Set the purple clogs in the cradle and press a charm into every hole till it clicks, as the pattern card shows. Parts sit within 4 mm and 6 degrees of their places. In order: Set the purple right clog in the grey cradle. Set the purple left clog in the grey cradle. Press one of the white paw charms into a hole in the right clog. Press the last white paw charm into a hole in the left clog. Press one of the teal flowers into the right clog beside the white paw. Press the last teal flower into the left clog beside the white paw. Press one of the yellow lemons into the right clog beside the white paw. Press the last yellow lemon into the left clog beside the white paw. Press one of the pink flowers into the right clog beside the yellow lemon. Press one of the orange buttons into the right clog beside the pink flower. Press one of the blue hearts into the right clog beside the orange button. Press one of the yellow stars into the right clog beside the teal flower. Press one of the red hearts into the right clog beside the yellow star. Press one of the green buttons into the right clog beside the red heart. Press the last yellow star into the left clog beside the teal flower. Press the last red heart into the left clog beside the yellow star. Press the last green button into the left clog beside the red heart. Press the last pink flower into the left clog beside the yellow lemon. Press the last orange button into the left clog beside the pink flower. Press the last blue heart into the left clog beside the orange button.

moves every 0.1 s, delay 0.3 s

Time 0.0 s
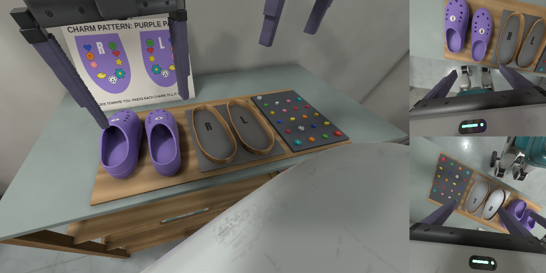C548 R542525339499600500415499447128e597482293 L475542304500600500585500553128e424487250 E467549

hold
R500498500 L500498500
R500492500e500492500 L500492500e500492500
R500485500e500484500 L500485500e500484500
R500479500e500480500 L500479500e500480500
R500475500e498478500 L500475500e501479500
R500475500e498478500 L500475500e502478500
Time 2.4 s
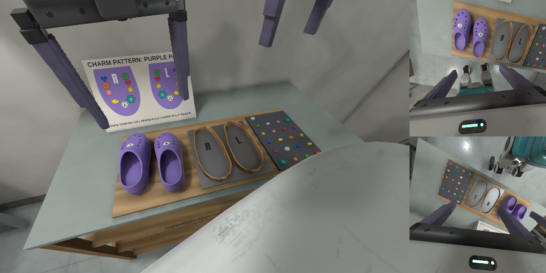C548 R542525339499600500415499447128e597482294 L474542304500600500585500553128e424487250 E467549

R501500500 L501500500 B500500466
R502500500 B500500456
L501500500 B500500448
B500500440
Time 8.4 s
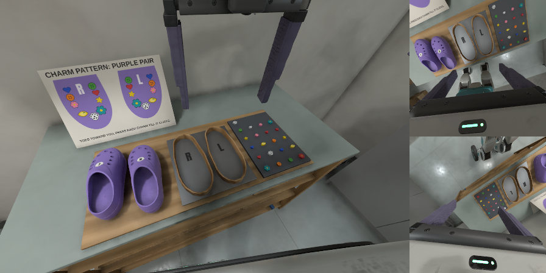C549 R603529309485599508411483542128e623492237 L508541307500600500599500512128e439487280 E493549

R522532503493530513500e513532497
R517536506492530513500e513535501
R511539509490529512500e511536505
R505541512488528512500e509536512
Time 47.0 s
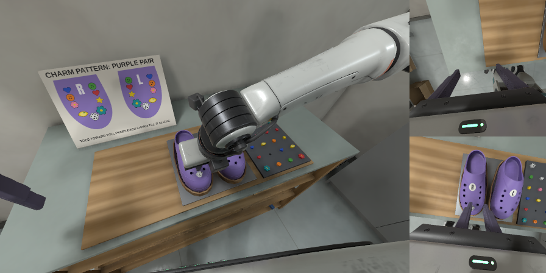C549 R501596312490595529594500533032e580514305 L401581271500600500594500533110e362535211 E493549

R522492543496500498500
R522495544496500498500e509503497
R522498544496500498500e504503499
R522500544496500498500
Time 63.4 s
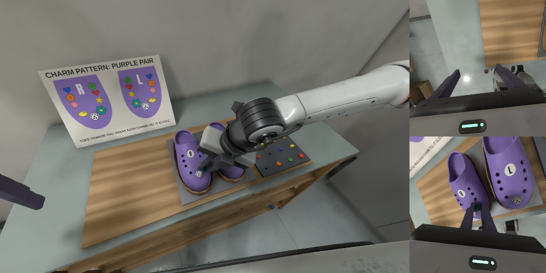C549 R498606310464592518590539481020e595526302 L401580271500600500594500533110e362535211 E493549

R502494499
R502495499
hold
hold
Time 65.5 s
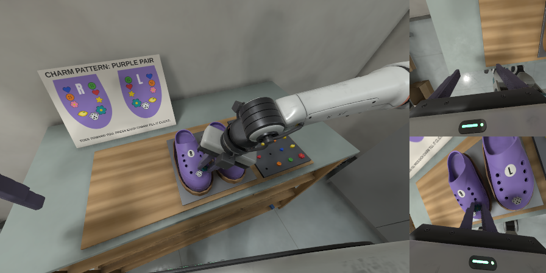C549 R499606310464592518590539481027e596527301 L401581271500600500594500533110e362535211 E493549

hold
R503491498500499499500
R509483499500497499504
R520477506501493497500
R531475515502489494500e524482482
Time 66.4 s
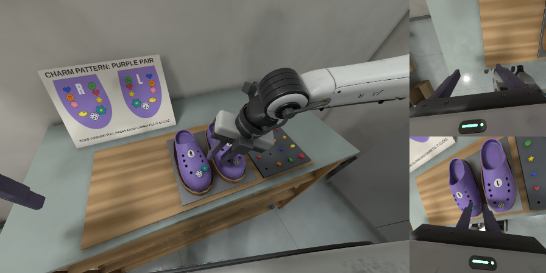C549 R511595316469594515595532496031e606520294 L401581271500600500594500533110e362535211 E493549

R539500537501486493500
R539503537501486493500
R538505538501486493500
R537507538501485493500e496501504
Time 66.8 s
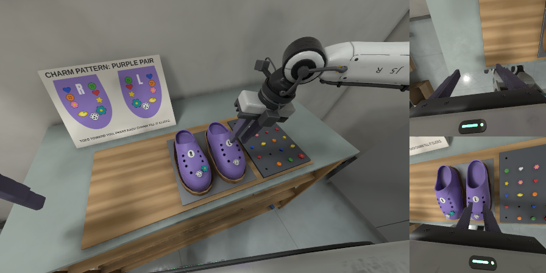C549 R527593330475596512596523515031e611521289 L401581271500600500594500533110e362535211 E493549

R537508538501485493500e494502506
R537509538501486493500e491502508
R536512538501486494500
R535514538500485494500
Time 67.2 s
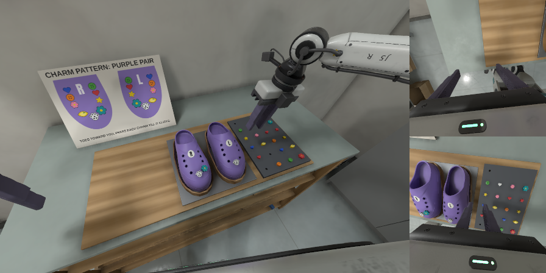C549 R544596346483598507592514536031e611523290 L401581271500600500594500533110e362535211 E493549

R535516537500485493500
R534519537500485493500
R532523535500486494500
R528527531500487494500
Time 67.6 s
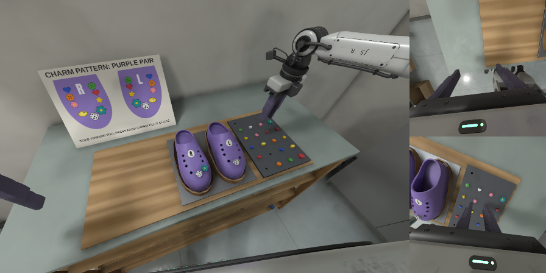C549 R560601363490599503583507555031e606526295 L401581271500600500594500533110e362535211 E493549

R520527522500489495500
R511524513500491496500
R504515506
R501507502
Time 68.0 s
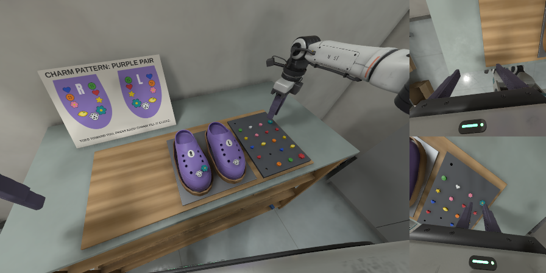C549 R574613377498600500569502572031e591534304 L401581271500600500594500533110e362535211 E493549

R500503501
hold
hold
hold
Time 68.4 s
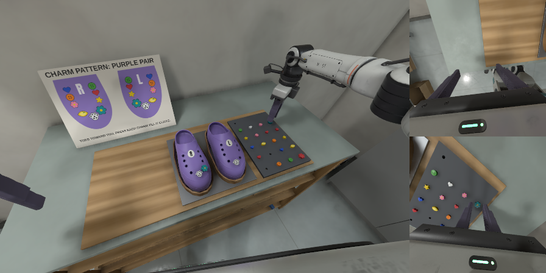C549 R576618379500600500566500575031e588537305 L401581271500600500594500533110e362535211 E493549

hold
R499505500
R499510500
R498512500
R499510501
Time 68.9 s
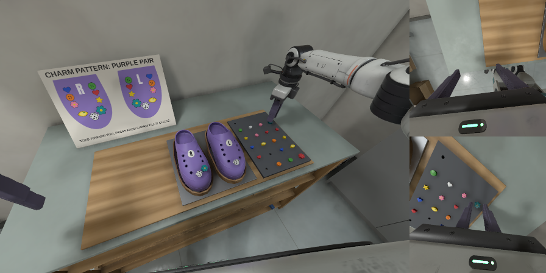C549 R575618379500600500566500575031e588538305 L401581271500600500594500533110e362535211 E493549

R499506501
hold
hold
R500500500500499500469
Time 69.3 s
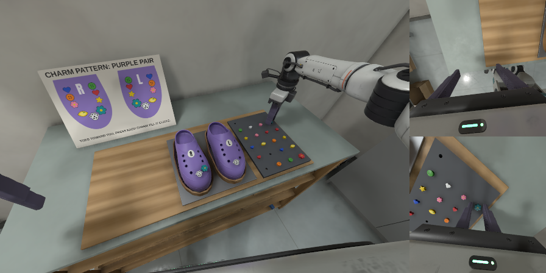C549 R575623379500600500566500575031e586540306 L401581271500600500594500533110e362535211 E493549

hold
hold
hold
hold
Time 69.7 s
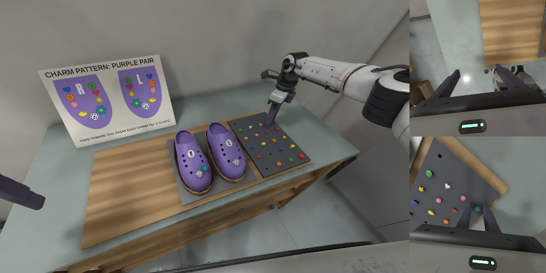C549 R575623379500600500566500575031e586540306 L401581271500600500594500533110e362535211 E493549

hold
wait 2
R500493500
R499486498500500500509
R492482490502500499500
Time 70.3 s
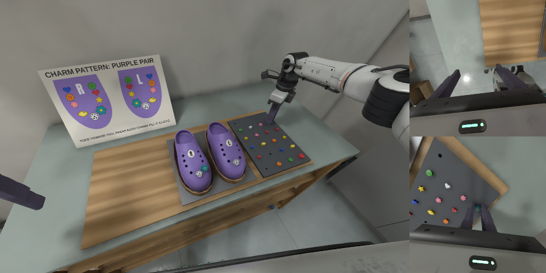C549 R575623379500600500565500576019e586540306 L401581271500600500594500533110e362535211 E493549

R484480481503500498500
R478478473504500498500
R473479467504499498500
R471481465504499498500e518480487
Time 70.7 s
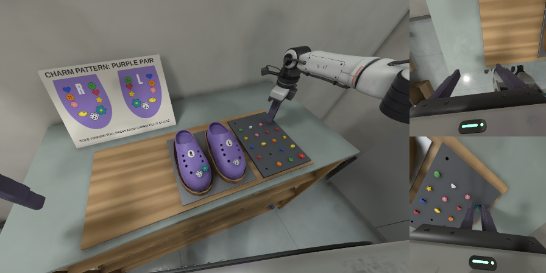C549 R572617376502600503565497576019e591536304 L401581271500600500594500533110e362535211 E493549

R471483465504499498500
R470484465504499498500
R470484465504500498500
R470485465504500498500
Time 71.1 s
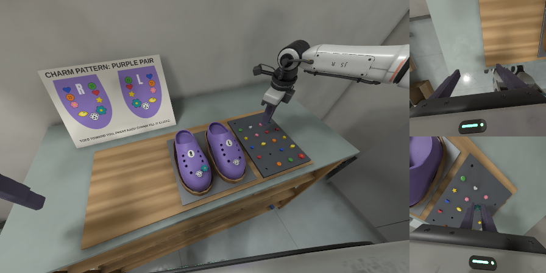C549 R560607362505599511564488576019e602527297 L401581271500600500594500533110e362535211 E493549

R470486465504499498500
R469487465505499497500
R469487465505499497500
R469488465504499498500e480484508
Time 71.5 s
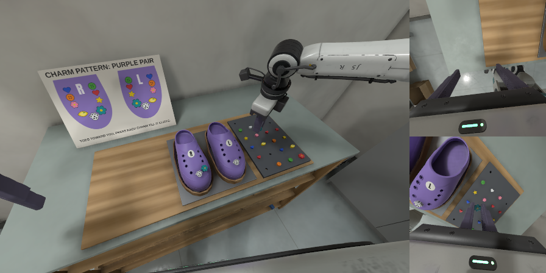C549 R547601346508598518563480575019e604521295 L401581271500600500594500533110e362535211 E493549

R469490465504500498500
R469493465504500497500
R469495466505499497500
R471499469504499498500
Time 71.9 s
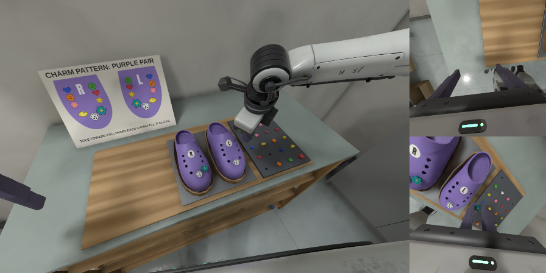C549 R533595331512596527561472574019e598515297 L401581271500600500594500533110e362535211 E493549

R475505473503500498500
R484512484503500498500
R492515495
R498511500
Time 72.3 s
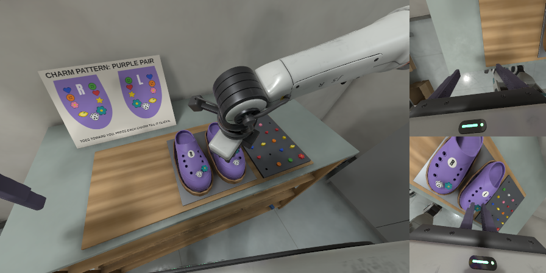C549 R519594315517593534559463572019e579510304 L401581271500600500594500533110e362535211 E493549

R500505501
R500502501
hold
hold
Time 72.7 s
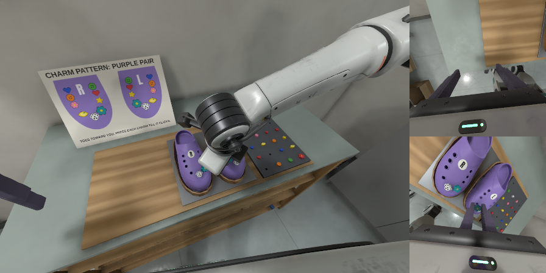C549 R517599314517592536559461571019e574513306 L401581271500600500594500533110e362535211 E493549

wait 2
R501505502501500500490e499499500
R502511504
R502513504
R502512504
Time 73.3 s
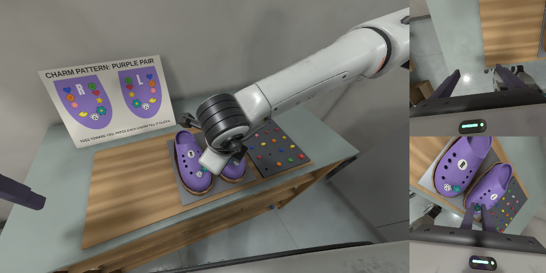C549 R517599314517592535559462571019e575513306 L401581271500600500594500533110e362535211 E493549

R502511504
R502510504
hold
hold
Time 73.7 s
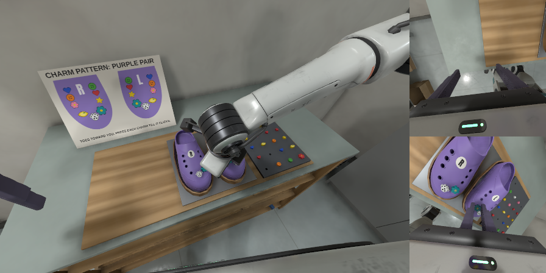C549 R518605316517592536559461571019e574516307 L401581271500600500594500533110e362535211 E493549

R501504501
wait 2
R502508503
R502511504
hold
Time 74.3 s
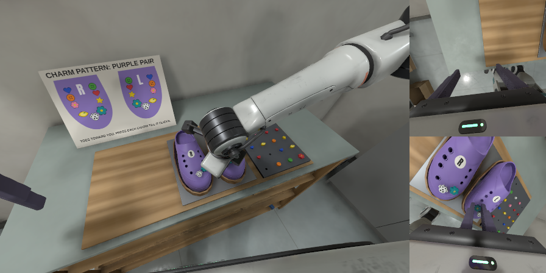C549 R518606317517591537559461571019e574516307 L401581271500600500594500533110e362535211 E493549

hold
R501503501
R500496498
R499494497
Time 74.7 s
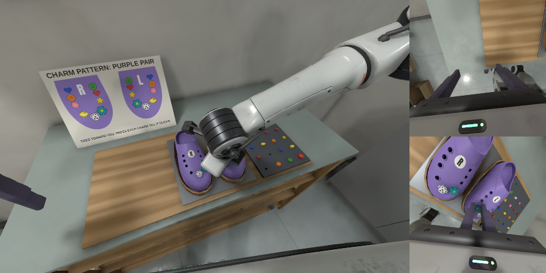C549 R518607317517591537559460571019e574517308 L401581271500600500594500533110e362535211 E493549

hold
hold
hold
hold
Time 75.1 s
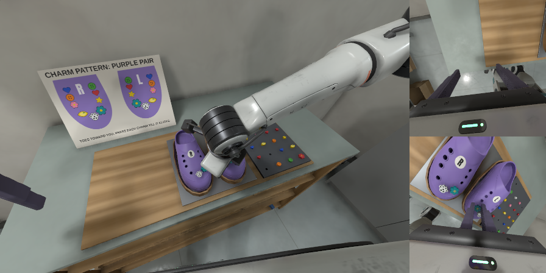C549 R517605316517592536559461571019e574516307 L401581271500600500594500533110e362535211 E493549

hold
hold
R501502502
R501506504
hold
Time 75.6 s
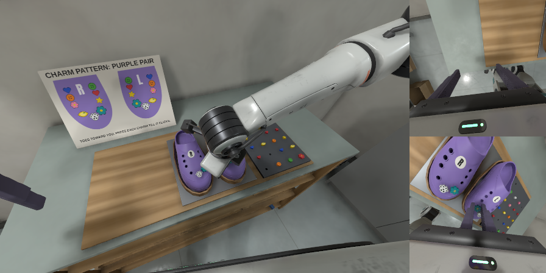C549 R517605316517592536559461571019e574516307 L401581271500600500594500533110e362535211 E493549

R501502501500500500510
R501501501500500500508
hold
hold
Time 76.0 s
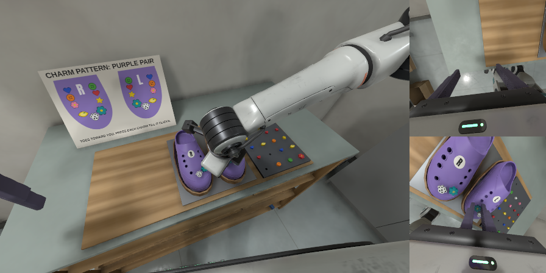C549 R518607317517592536559461571019e575517307 L401581271500600500594500533110e362535211 E493549

hold
hold
hold
hold
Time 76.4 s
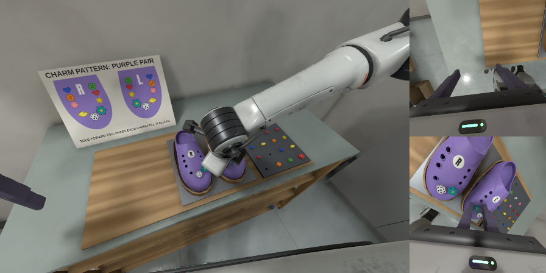C549 R518607317517592536559461571027e575517307 L401581271500600500594500533110e362535211 E493549

R499494497499499499500
R499486496498497499497
R504480500496493499500
R512478505494488498500
R523483514491484498500
R532491522490482498500
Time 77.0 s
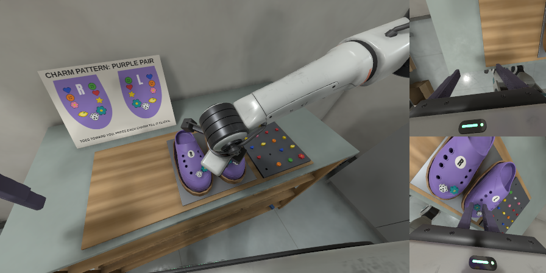C549 R518603316517592535556462574027e578514305 L401581271500600500594500533110e362535211 E493549

R536500527490481498500
R536506528490480498500e535509483
R535511528490479499500
R535514528491479499500
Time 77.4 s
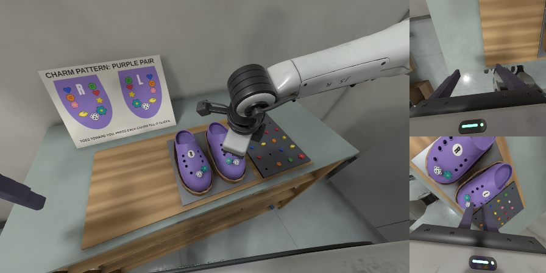C549 R529596323511596526534472590024e596514298 L401581271500600500594500533110e362535211 E493549

R535518526491479500500
R532521525491479501500
R529525523492479501500
R525527520493481502500
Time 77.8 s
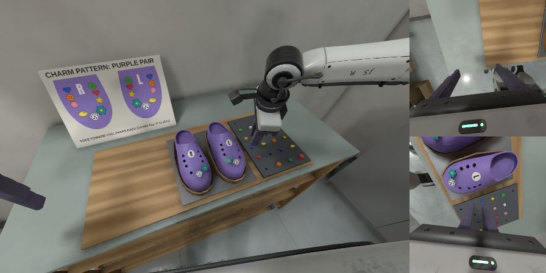C549 R545602336506599513504486599024e607520292 L401581271500600500594500533110e362535211 E493549

R516526513495485502500
R508522506497489501500
R502513502499494500500
R500505501500498500500
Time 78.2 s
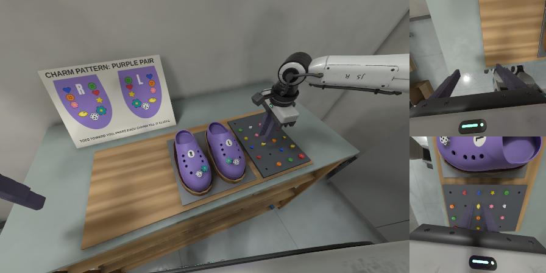C549 R556611344501600503478498597024e609526292 L401581271500600500594500533110e362535211 E493549

R500501500
hold
hold
hold
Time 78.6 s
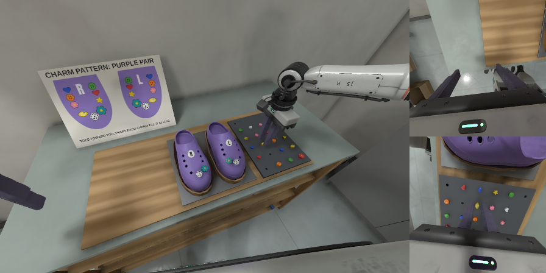C549 R558618346500600500468500595024e608529293 L401581271500600500594500533110e362535211 E493549

R500500500
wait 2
R500505500
R500510500
R501512500
R501511500e498502502
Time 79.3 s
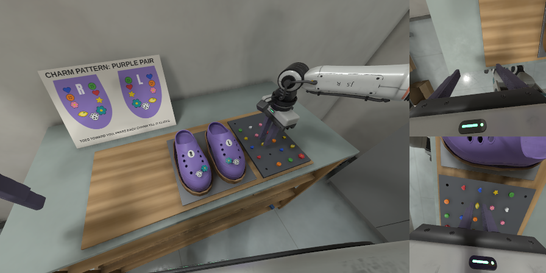C549 R558618346500600500468500595024e608530293 L401581271500600500594500533110e362535211 E493549

R500506500e498498501
Re500500500
hold
R501500500500500500476
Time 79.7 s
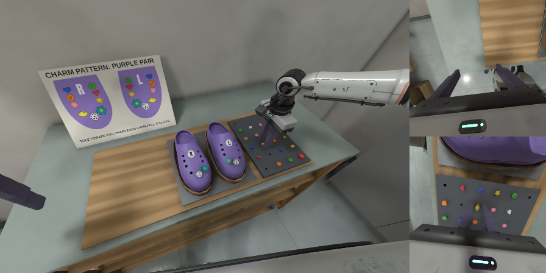C549 R559623346500600500468500595024e607531294 L401581271500600500594500533110e362535211 E493549

hold
hold
hold
hold
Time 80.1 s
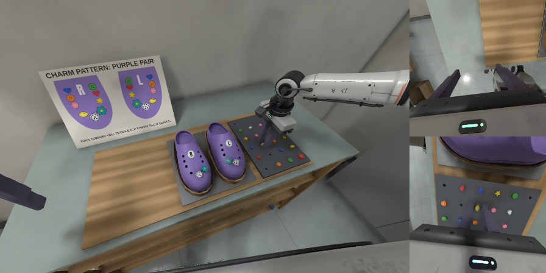C549 R559623346500600500468500595024e607532294 L401581271500600500594500533110e362535211 E493549

hold
hold
hold
R500492500
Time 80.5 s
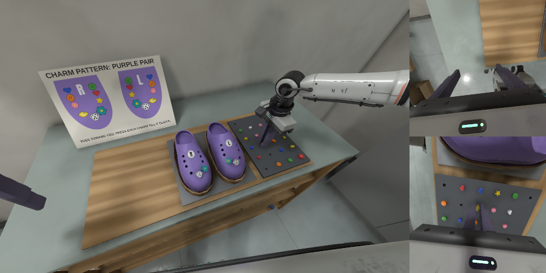C549 R559623346500600500468500595010e607531294 L401581271500600500594500533110e362535211 E493549

R498482499501500500509
R493469496503500499500
R487460492505499498500
R478459486506499497500e499479497
R469465479505499497500e492479502
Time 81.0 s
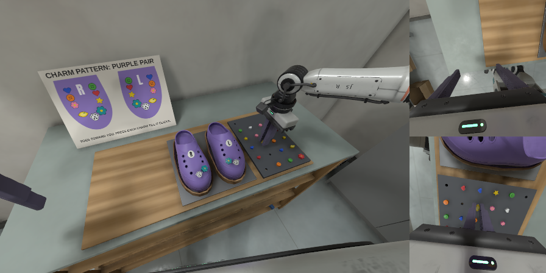C549 R557616345500600502467498595010e609528293 L401581271500600500594500533110e362535210 E493549

R463473476505499497500e486480506
R460479475505499498500
R459484473505499498500
R458487472506499498500
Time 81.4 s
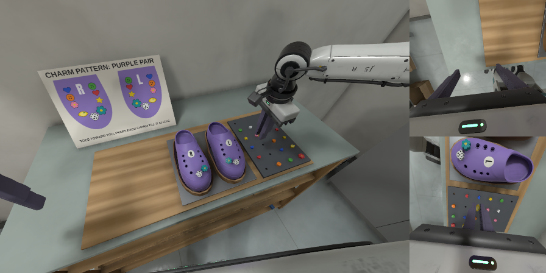C549 R544599337505599512466490593011e606519293 L401581271500600500594500533110e362535211 E493549

R457490472506499498500
R456493472505500497500e456483516
R456496473505500497500e450485515
R456498473506499498500e447488511
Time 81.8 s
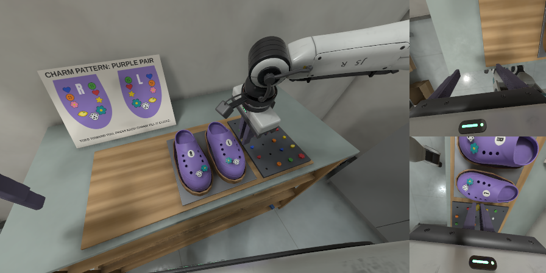C549 R526593325508597521464483592011e593512299 L401581271500600500594500533110e362535211 E493549

R456500472506499498500e444491508
R456502473506499498500e440493504
R456506474506499498500
R459509477505499498500
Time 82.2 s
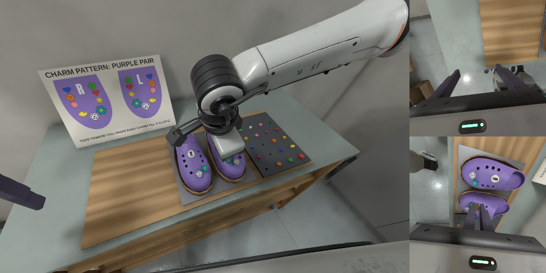C549 R506592313513594530462476590011e568506305 L401581271500600500594500533110e362535211 E493549

R470513484504499499500
R481515492503499500500
R491511498502499500500
R498505501
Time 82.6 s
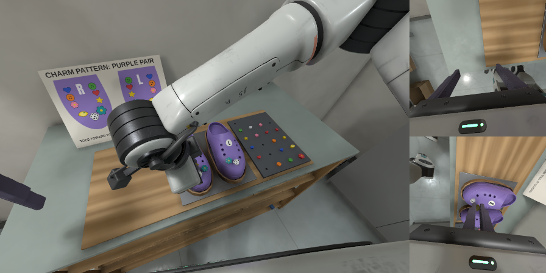C549 R489596303516591538460471587011e543507304 L401581271500600500594500533110e362535211 E493549

R501502501
hold
R500501500
hold
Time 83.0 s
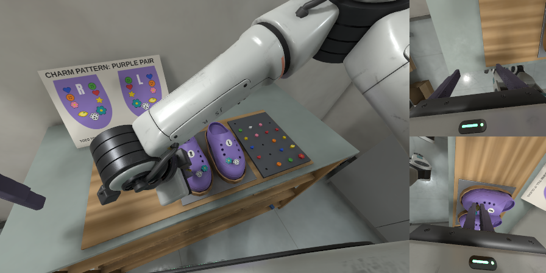C549 R486599303516590540460469586011e540509303 L401581271500600500594500533110e362535211 E493549

hold
hold
R501505502500500500490
R501511503
R501513504
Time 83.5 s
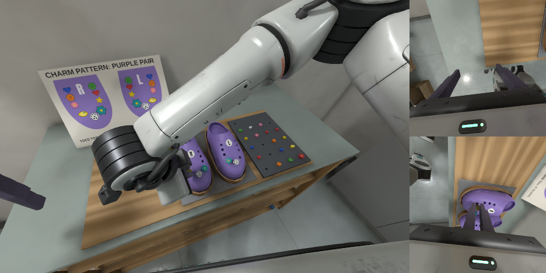C549 R486599303516590540460469586011e539509303 L401581271500600500594500533110e362535211 E493549

R501512504
R502511504
R501509504
R501506503
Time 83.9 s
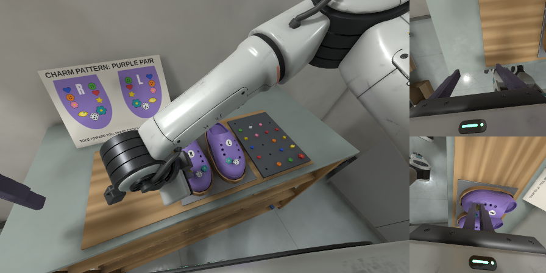C549 R487604304516590540460469586011e539512304 L401581271500600500594500533110e362535211 E493549

hold
hold
hold
R500507503
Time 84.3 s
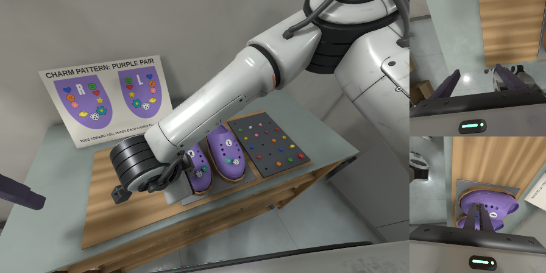C549 R487607305516590540460469586010e539513305 L401581271500600500594500533110e362535211 E493549

R501511504
R501511505
R501509504
R500502501
